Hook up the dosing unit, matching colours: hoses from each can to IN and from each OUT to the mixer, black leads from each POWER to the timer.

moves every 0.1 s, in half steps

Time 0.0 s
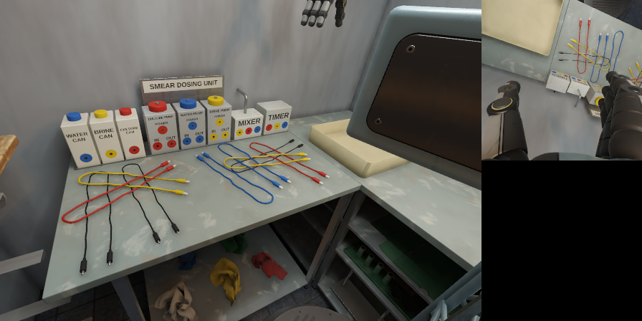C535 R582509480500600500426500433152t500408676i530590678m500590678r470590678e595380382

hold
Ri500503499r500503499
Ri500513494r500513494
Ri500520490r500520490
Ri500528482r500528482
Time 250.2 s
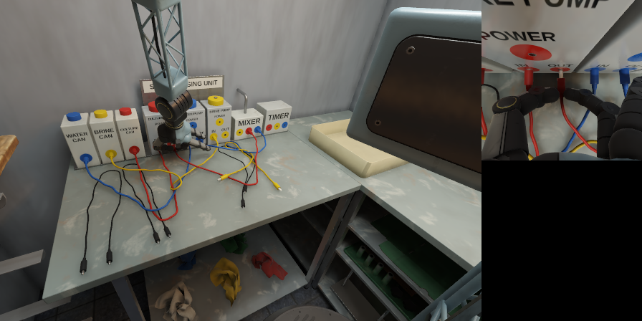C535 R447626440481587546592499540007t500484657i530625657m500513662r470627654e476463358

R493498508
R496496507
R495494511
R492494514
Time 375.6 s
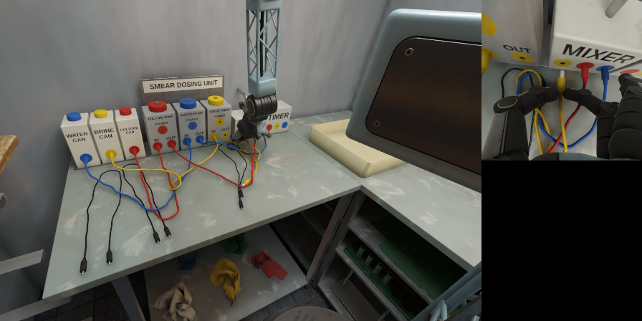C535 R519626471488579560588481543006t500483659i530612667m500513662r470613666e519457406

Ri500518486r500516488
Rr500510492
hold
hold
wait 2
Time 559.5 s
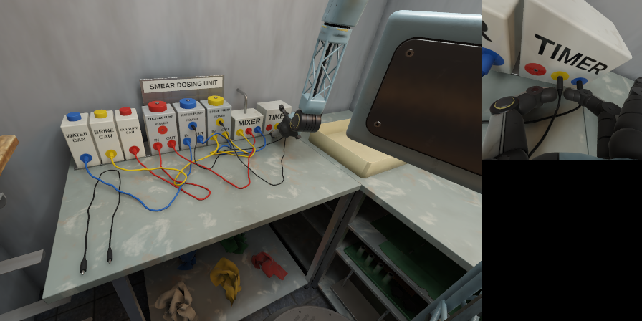C535 R564626499486551585582458538012t500479658i530626656m500514661r470626656e578474427

R503510490521490506500t500499500i500499501r500499501
R504508495510496503500t500502500
hold
hold
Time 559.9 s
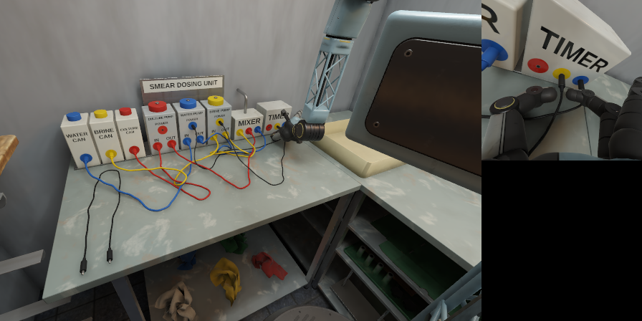C535 R565627498482545588582457538014t500480658i530625656m500517661r470625657e581481427

hold
Rt500504500m500496499
Rt500505500m500494499
Rt500505500
Rt500504500m500495500
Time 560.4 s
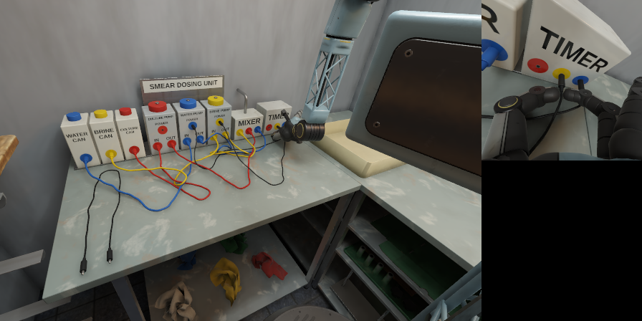C535 R565627498482545588582457538004t500485658i530625657m500512660r470625657e581481427

Rt500504500m500495500
hold
Rt500504500m500501500
Rt500503498i500499501m500493497r500499501
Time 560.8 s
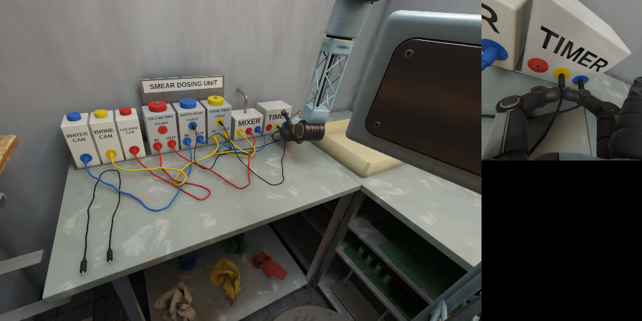C535 R565627498482545588582457538001t500487658i530625657m500512661r470625657e581481427

Rt500509494i500495504m500483490r500496504
Rt500511493i500491508m500480488r500491507
R499500502t500511493r500491507
R499498504i500492506m500481488r500492506
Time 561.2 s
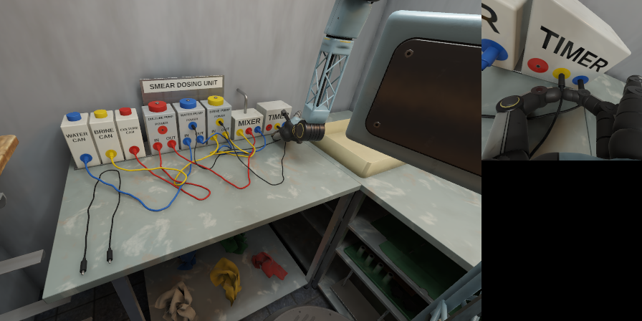C535 R565627498482545588582457538000t500487658i530618663m500510660r470616664e581481427

R498496506t500512492i500491507m500479487r500492506
R497496510t500515490i500493505m500475483r500492505
R494496513t500517488m500472480r500492505
R492494521t500519487i500499500m500469477r500492505
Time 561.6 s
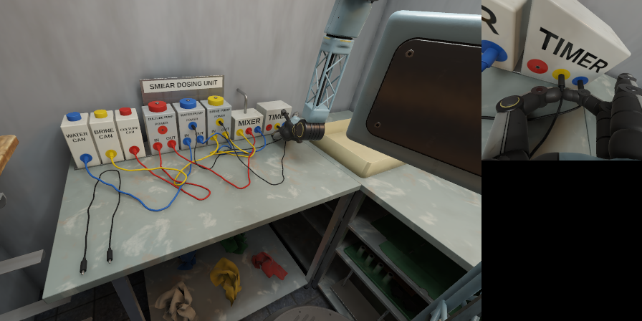C535 R565627499482545587582457539000t500487658i530607671m500510660r470607670e581480427

R491494524t500521485m500466473r500492505
R492492521502500501500t500523483m500463470r500492504
R491492522
R493494525i500505497r500496502
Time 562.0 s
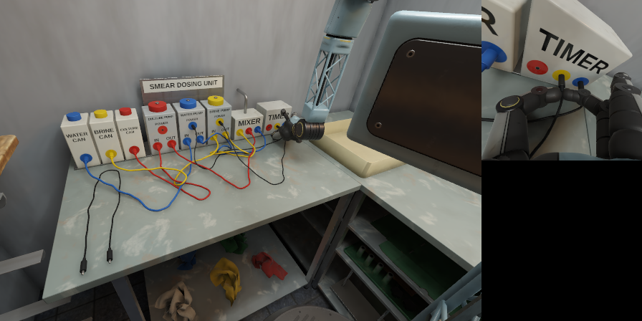C535 R564627499482545587582457539000t500487658i530602674m500511660r470599675e581480427

R494496527r500496502
R490494526
R490492526
hold
R493492523
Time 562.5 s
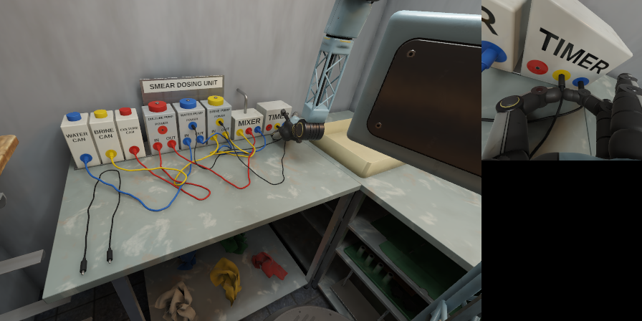C535 R564627499482545587582457539000t500487658i530607671m500511660r470595676e581481427

R496494515
R497494512
R497494512
hold
hold
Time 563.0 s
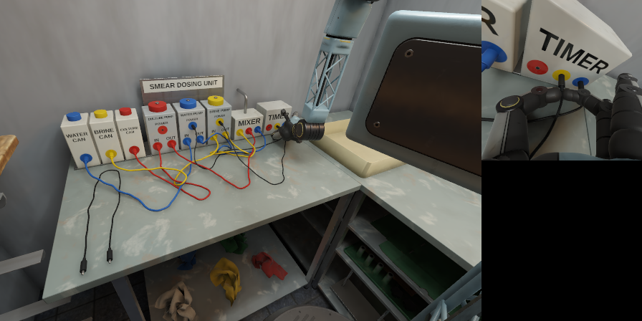C535 R564627499482545588582457539000t500487658i530607671m500510660r470595676e581481427

R498494506t500521485i500502499m500466473r500502499
R501494502t500510492i500505496m500481486r500514492
R501496502t500496498i500514489m500502497r500522487
Rt500491500m500510500
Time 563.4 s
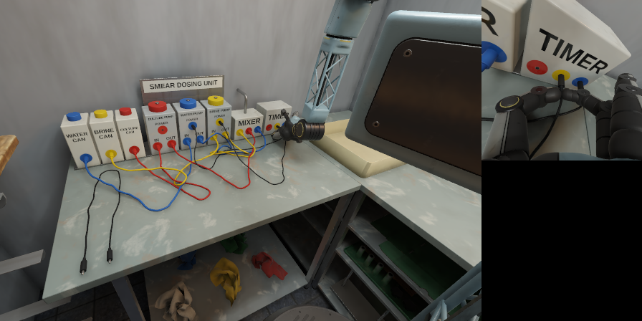C535 R565627499482545588582457538000t500486658i530609669m500510660r470606670e582480427

R500496500t500490501m500512500r500516489
R498494493t500491501i500507494r500511491
R493482481t500497500i500505496m500503500
R483470466498504499500i500505496
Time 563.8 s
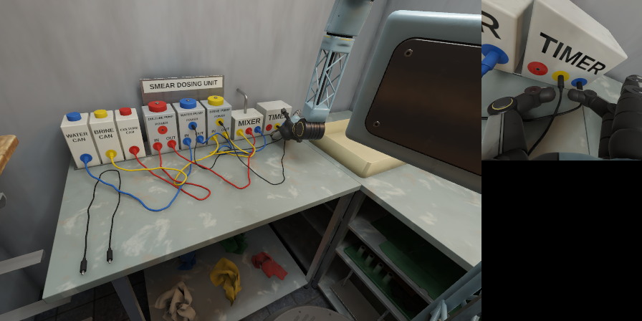C535 R564625498482544588582457538020t500477658i530618663m500521660r470622659e581478427

R466464444496512499500t500501500r500504496
R451464425494518500500i500505495
R436466412492528500500
R426468405490536499500i500503497
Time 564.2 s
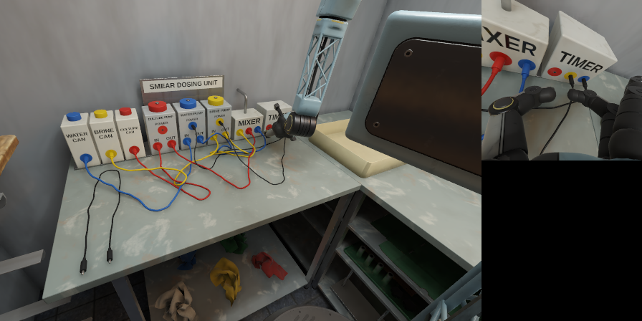C535 R554617483494548587586459529019t500478658i530621660m500520660r470622660e572468426

R424472403487542500500i500503497
R426472405489546501500i500503497
R428474404489548501500
R426474403489550503500
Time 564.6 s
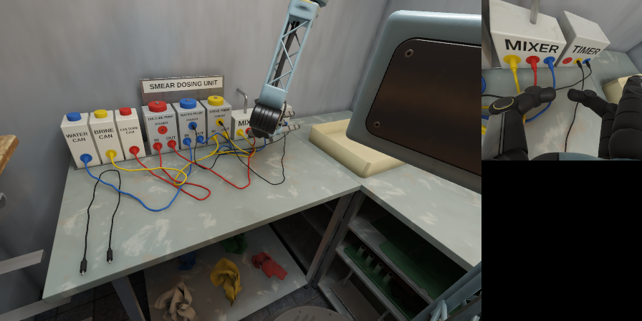C535 R539611462521555581592462503019t500478658i530620662m500520660r470622659e557462423

R422476404488552505500i500503497
R420476402490554505500
R419478401492554506500i500503497
R419480401492556506500i500503497e456526487
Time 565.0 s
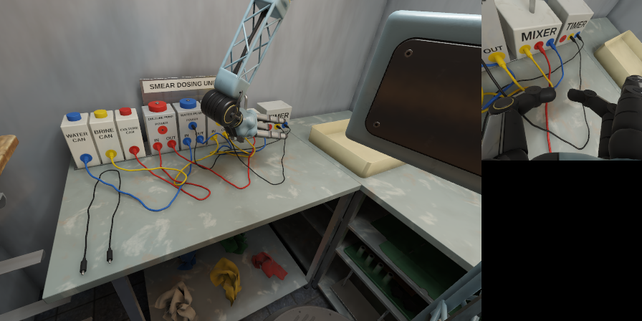C535 R523606441546562564589465470019t500478658i530618663m500520660r470622659e544462419

R419482401491558508500i500503497
R418486403493558508500
R416488402496558507500i500505496
R416492402498558508500e459546484
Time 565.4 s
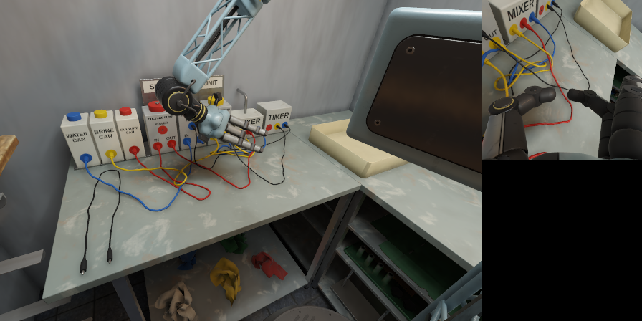C535 R505602419564567538571468437019t500478658i530616664m500520660r470622659e535469415

R417494405500560508500
R417498407500562508500i500505496
R414502408502564507500i500504496
R415506406503564505500
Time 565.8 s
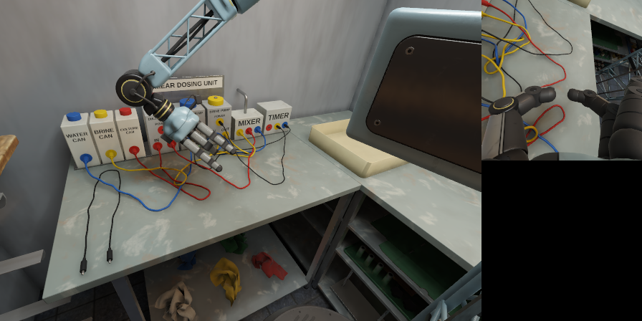C535 R487601398570571508537473411019t500478658i530622660m500520660r470622659e526478411

R414512408503566503500i500504496e469556478
R414516410505568504500
R413520412504568501500
R413522414504568501500
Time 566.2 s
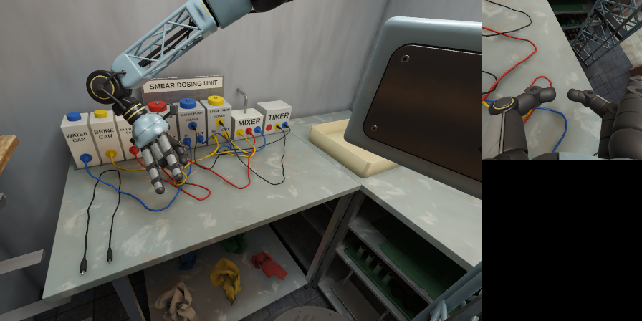C535 R470604380566572481497477403019t500478658i530621660m500520660r470622659e518489406

R413528414504570499500
R414532416505570497500i500505496
R414536416503570497500e494554484
R413538418503572497500i500503497e501552488
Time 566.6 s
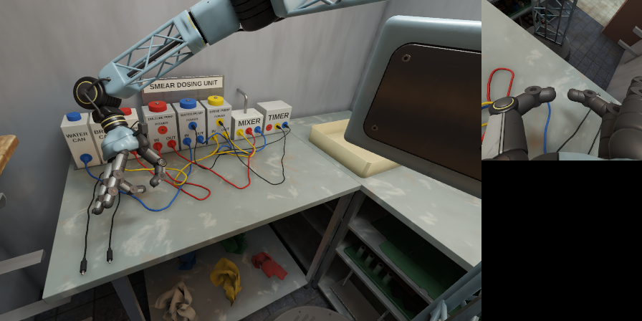C535 R449610358549572451445482419019t500478658i530624657m500520660r470622659e513499401

R419540422502568499500e503544490
R424540426504562499500e502536492
R438538440504548501500
R457534460501532502500
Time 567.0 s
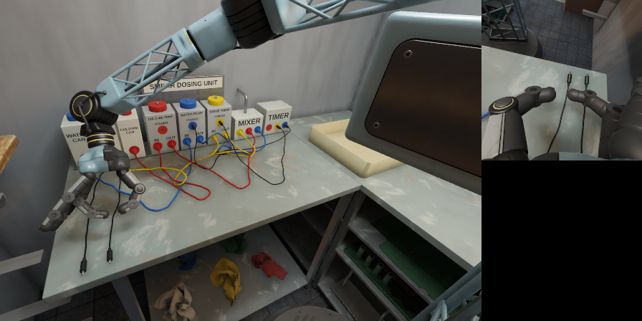C535 R432619343526573437415486449019t500478658i530625657m500520660r470622659e512507398

R477524479501520502500
R490514491
R496506499
hold
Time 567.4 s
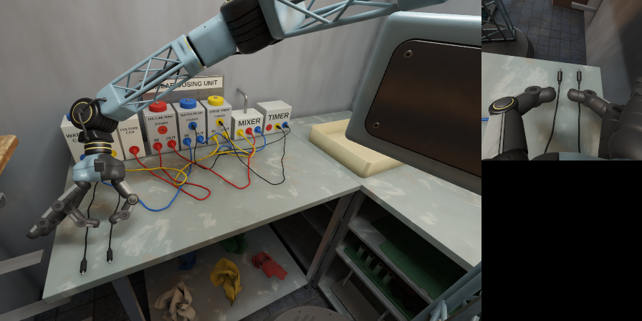C535 R429622339520574436411486456019t500478658i530625657m500520660r470622659e512509397

hold
hold
R507514483504502501500
R515530465508502500500
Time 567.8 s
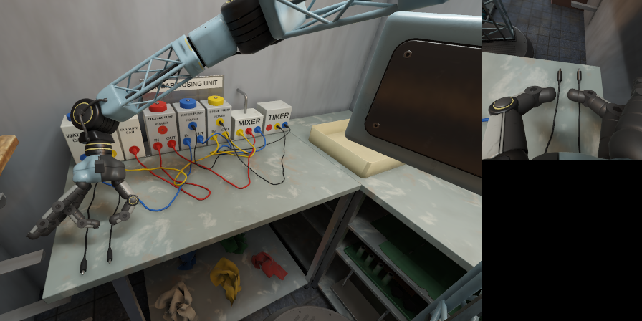C535 R429623338519575436411486457019t500478658i530625656m500520660r470622659e512509397

R517538457510502501500
R515538463510502501500
R510536474506500502500
R504532487504500501500
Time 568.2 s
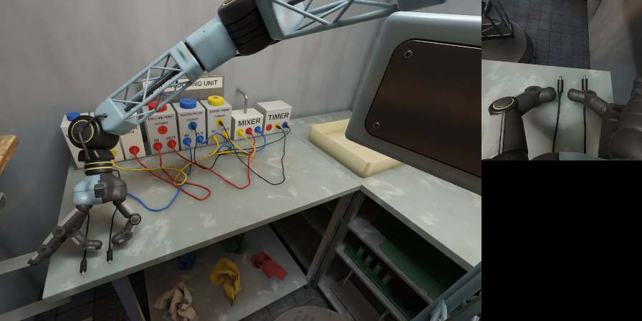C535 R432632331518579441411488457019t500478658i530625656m500520660r470622659e511510395

R501526496
R501518498
R501512498
hold
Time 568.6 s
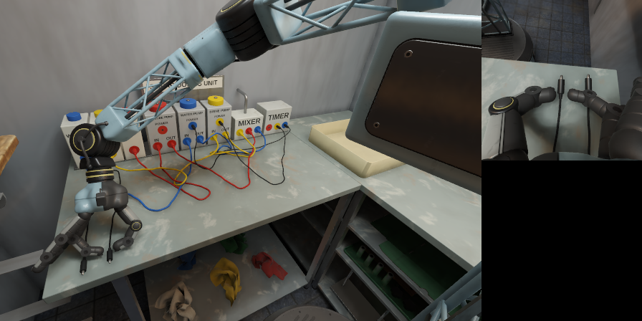C535 R432636330518579442410489457018t500478657i530625656m500520660r470622659e510512394

hold
hold
Rt500502501m500497500r500503498
Rt500504501m500495500
hold
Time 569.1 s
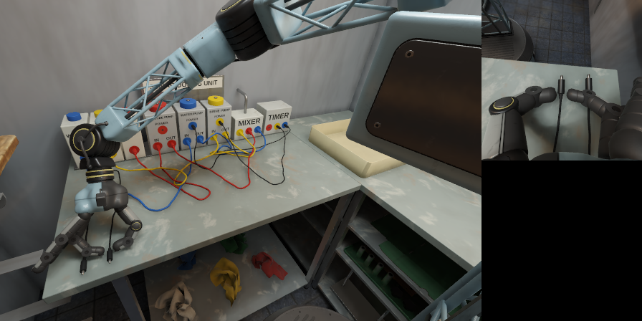C535 R432636330518579442410489457015t500479657i530625656m500518660r470623658e510512394

Rt500503501m500495500
Rt500503501m500495500
Rm500495500
Rt500503501m500495500
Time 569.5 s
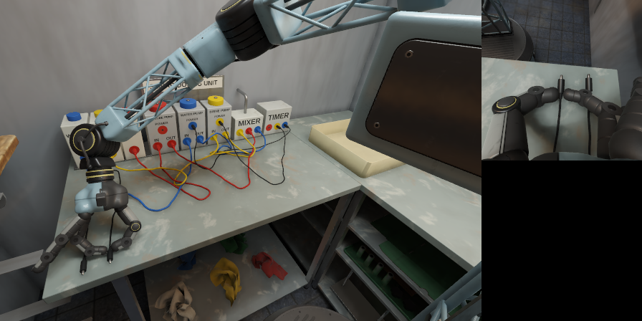C535 R432636330518579442410489457006t500483657i530625656m500512660r470624657e510512394

Rt500499500m500499499
Rt500501499i500495504m500497498r500496504
Ri500493506r500493506
Rt500502500i500493506m500496499r500493506
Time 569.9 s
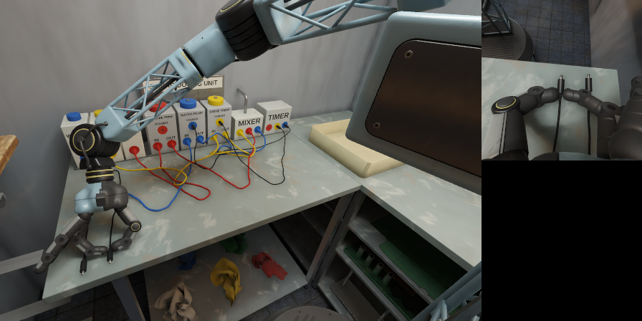C535 R432636330518579442410489457006t500482657i530621659m500512660r470622659e510512394

Ri500492506r500493506
Ri500492506r500492506
Ri500492506
Ri500492505m500497498r500494504
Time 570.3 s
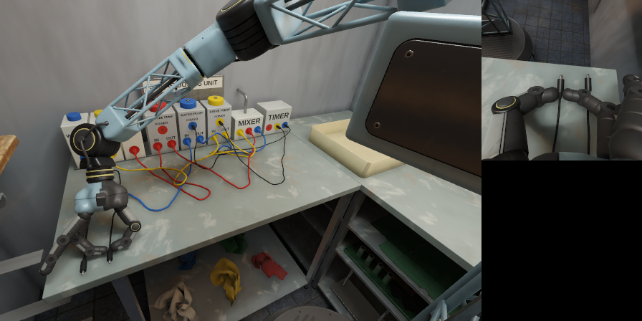C535 R432636330518579442411488457006t500482657i530612667m500511660r470619662e510512394

R503500497498496499500t500508496i500496503m500488493r500494505
R506488493498492499500t500516491i500497501m500476483r500492506
R513478485498482499500t500523484i500496502m500466471
R521474477498468501500i500493504m500467472r500494504
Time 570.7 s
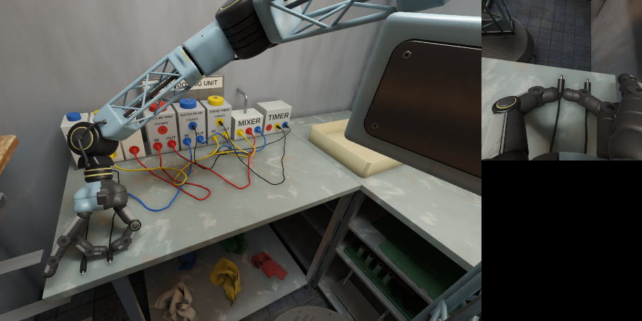C535 R433634329520579442413487453005t500483658i530607670m500511660r470613666e509511394

R528476475495456503500t500521487i500492505m500469477r500492505
R533478480495448503500t500518489i500491504m500473482r500492505
R541482489496442501500t500520487i500492504m500471479r500492505
R548486499498440499500t500522484m500467474r500494503
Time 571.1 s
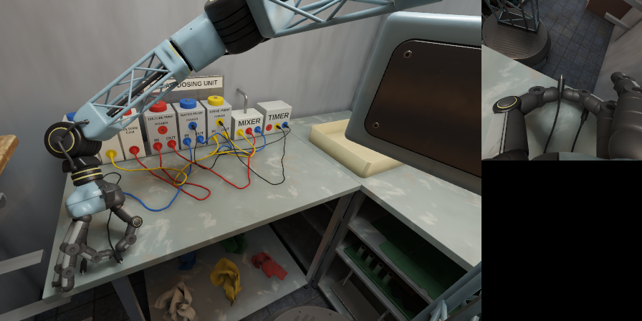C535 R441629325539578451438483423005t500483659i530597675m500511661r470604672e503508390

R554488509498440499500t500524482m500465470
R558486515498440499500m500463468
R560486522498440499500r500497501
R564486525498440499500r500496502e490474497
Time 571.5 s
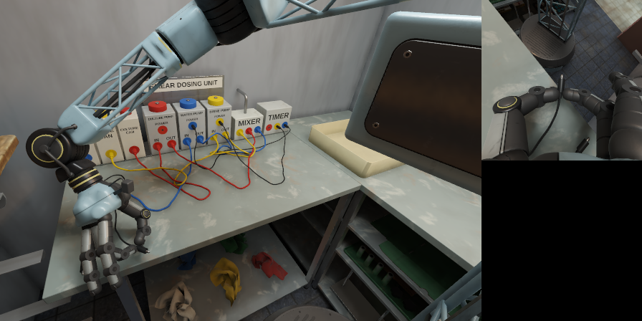C535 R452626327555577468472481406005t500483659i530594677m500511661r470600674e499503387

R562484529498442499500
R560484536499442498500t500525481r500497501
R555484545501440498500
R553480553501440498500
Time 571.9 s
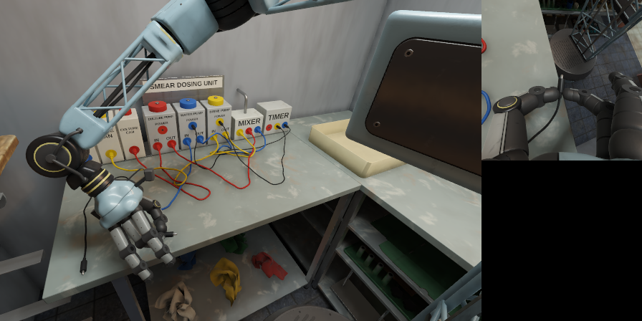C535 R467623336563577497521479404005t500483659i530594677m500511661r470595676e498495388

R550478563499440496500
R548480570499440496500
R539480574499440498500e507456512
R530478575499440498500e509454513
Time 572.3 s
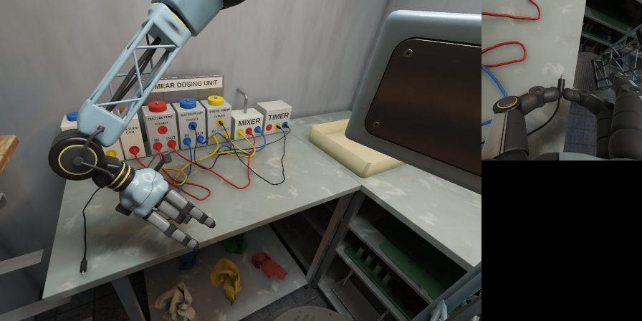C535 R477618352560576524560477423005t500483659i530594677m500511661r470595676e498485390

R518478574501442496500e503454505
R506478573501442496500
R491478572499440496500
R482478574499440496500
